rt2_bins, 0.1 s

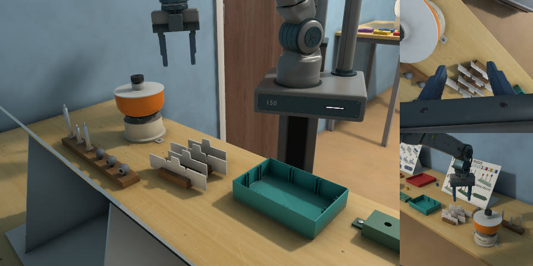R 479 -249 226, 0 1 -100, -42 91 1, 59. Camera 1222 117 410, -83 -36 -43, -37 93 -5

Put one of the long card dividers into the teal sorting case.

0 141 131 126 128 127 142 149
